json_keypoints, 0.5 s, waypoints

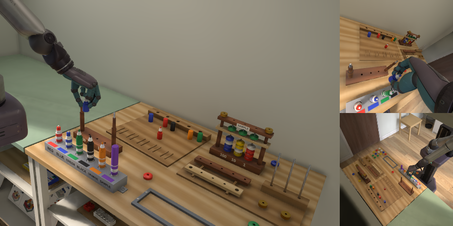R 403 34 205, 2 1 -100, 77 -64 1, 13, tips 16 33 124, 24 61 125, 6 61 125, -10 43 56, -22 42 51. Base. Camera -161 -701 616, 75 51 -42, 60 -79 11
{"arm": {"points": [400.2, 33.0, 325.1, 389.9, 44.3, 205.0, 415.3, 22.9, 205.4], "thumb": [15.6, 32.7, 124.0], "index": [24.0, 61.0, 125.5], "middle": [6.0, 61.0, 125.0], "ring": [-10.1, 43.3, 55.8], "little": [-21.9, 41.8, 51.0]}, "base": [0.0, 0.0, 0.000]}

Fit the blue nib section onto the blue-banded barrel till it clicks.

{"arm": {"points": [350.3, 67.7, 252.5, 344.6, 73.8, 132.3, 360.3, 61.5, 132.6], "thumb": [17.0, 46.6, 119.5], "index": [22.0, 51.9, 122.3], "middle": [6.0, 55.9, 122.6], "ring": [-10.1, 42.8, 56.8], "little": [-20.9, 41.8, 52.0]}, "base": [-0.2, 0.0, 0.000]}
